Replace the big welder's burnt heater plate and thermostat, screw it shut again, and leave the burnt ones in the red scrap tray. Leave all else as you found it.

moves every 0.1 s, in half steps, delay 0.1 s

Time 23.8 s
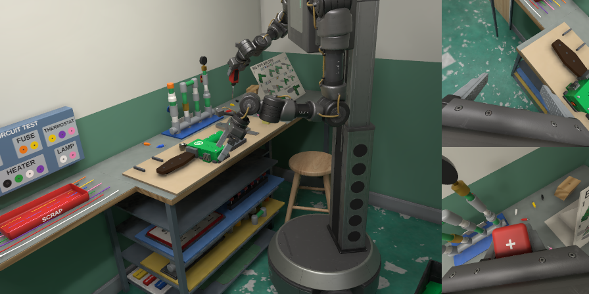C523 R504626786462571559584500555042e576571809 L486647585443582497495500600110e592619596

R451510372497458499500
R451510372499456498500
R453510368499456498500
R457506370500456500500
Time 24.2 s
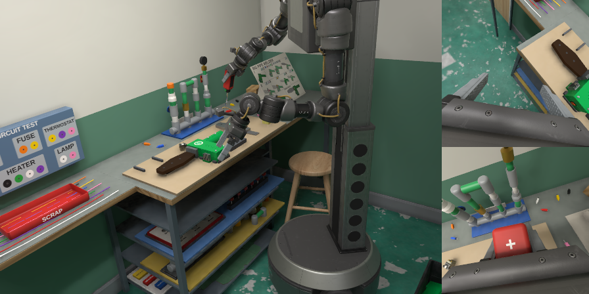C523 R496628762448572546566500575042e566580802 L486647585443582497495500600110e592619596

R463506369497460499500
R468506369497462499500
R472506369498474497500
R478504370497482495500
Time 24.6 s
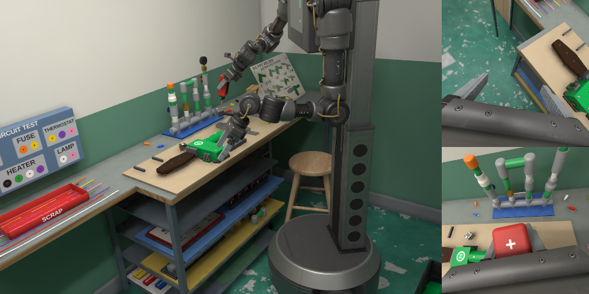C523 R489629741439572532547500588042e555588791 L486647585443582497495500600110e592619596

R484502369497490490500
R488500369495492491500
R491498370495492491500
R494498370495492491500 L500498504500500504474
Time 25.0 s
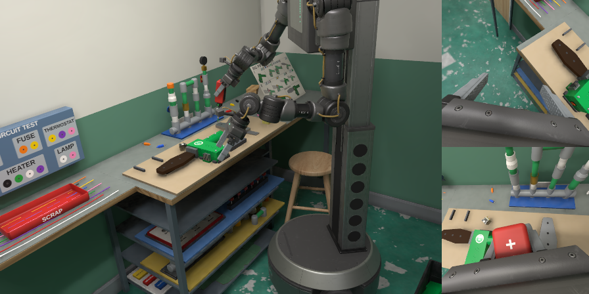C523 R485630714439576524536500593042e547600771 L486648585443582497495500600110e592619596

R495498372497492490500 L503498535500506521500
R496498371498492492500 L510496570499512539500
R497498369498492492500 L521496603501516555500
R497496369496492493500 L525490617502516565500
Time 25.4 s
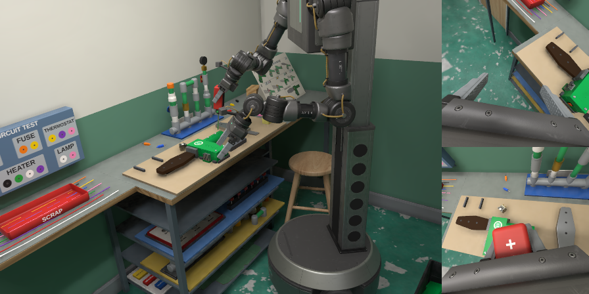C523 R483631690443580519531500595042e540605749 L486647590434575499498500600110e599618592

R497498373495492491500 L526488623503516570500
R496498374495492491500 L525488626503518571500
R496498371497492490500 L526488628508518571500
R495496372497492490500 L527486622510518568500
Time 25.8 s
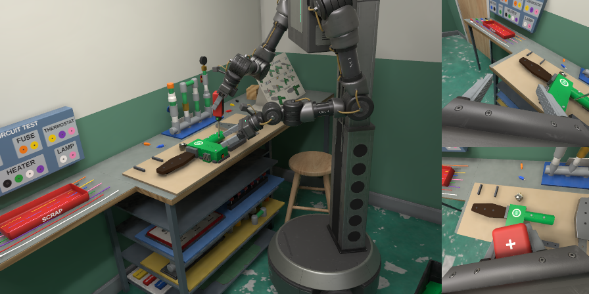C523 R482631665446583514526500596042e535605728 L490645613409541509509500600085e617615600

R497498385498494492500 L529486608511516560500
R498498407499494494500 L525488589510514550500
R500498447498496497500 L515492556506510531500
R500496479 L507494524502504515500
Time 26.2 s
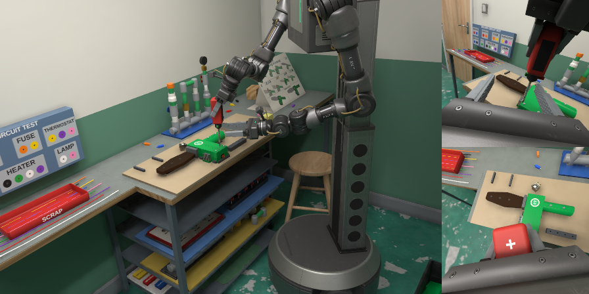C523 R482631643450586512523500597042e532601709 L495643633402503520520500598084e619614604

hold
hold
L500500500
hold
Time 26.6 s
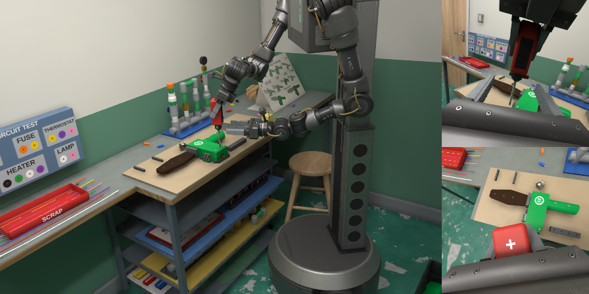C523 R481631641451587510521500598042e532601706 L496643636402496521521500598084e618614604

hold
hold
R503498501
hold
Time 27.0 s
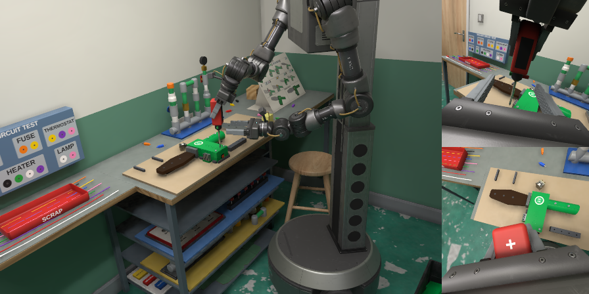C523 R481631641451587510521500598042e532601706 L496643636402496522522500598084e618614604

hold
hold
L480498505
L458498510
L439498514
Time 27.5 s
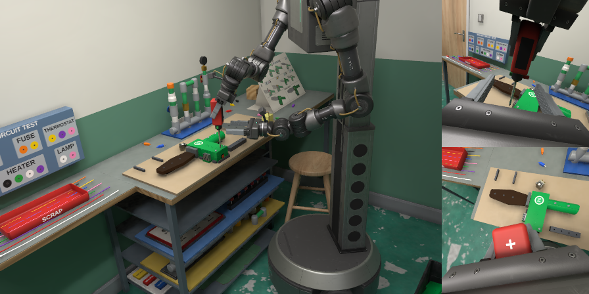C523 R482631641451587510521500598042e532601706 L495643636402497522522500598084e618614605

L436500513
L442498512
L453498510
L472498507
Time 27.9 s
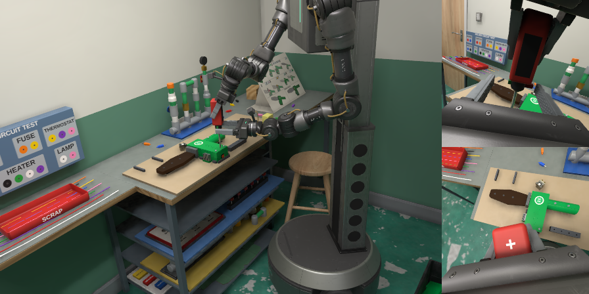C523 R481631641451587510521500598042e532601706 L484643639402496521521500598084e607617607

hold
hold
L503500501500500500465
hold
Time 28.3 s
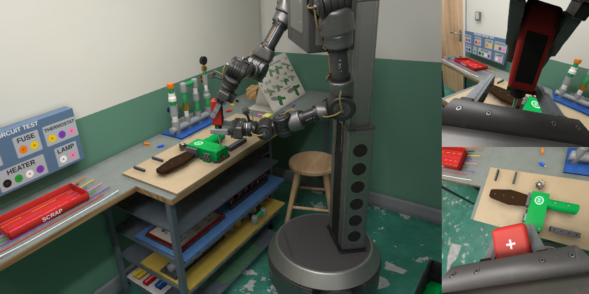C523 R482631641451587510521500598042e532601706 L480642640402496521521500598084e604617608

hold
hold
hold
L500498500
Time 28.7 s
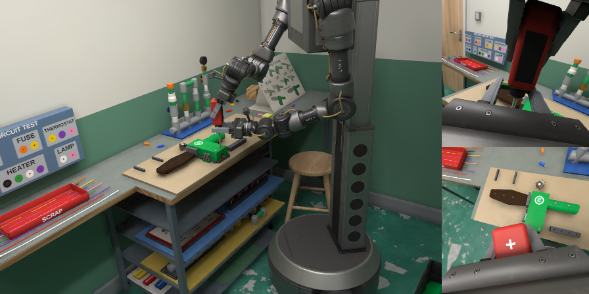C523 R482631641451587510521501598042e532601706 L480643640402496521521500598052e604617608

hold
hold
hold
L500500500500500500518
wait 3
L506500499
